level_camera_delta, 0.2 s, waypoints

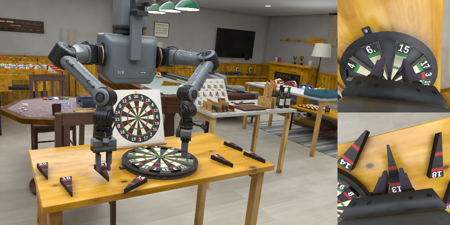R -229 521 1161, 3 100 -6, -89 0 -45, 31. L 112 523 1405, 0 100 -1, -1 -1 -100, 45. Base. Camera 586, 2 23 97, 100 -7 0

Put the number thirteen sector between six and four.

R526489527502512500496 L538493537500471500499 B500500500
